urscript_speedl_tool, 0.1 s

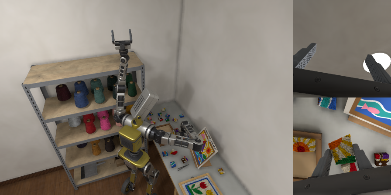R 335 1361 1197, 4 100 3, 62 0 -78, 47. L -184 318 1250, -1 -100 -10, -100 1 -2, 110. Base. Camera 1473, -2 58 82, 100 3 0

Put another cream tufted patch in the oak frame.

speedl(in_tool([-0.086, -0.204, 0.066, -0.09, 0.74, 0.52]), a=5) # right
rq_move(154) # right
speedl(in_tool([0.000, 0.000, 0.000, 0.00, 0.00, 0.00]), a=5) # left
rq_move(0) # left
set_base([0.000, 0.000, 0.00])
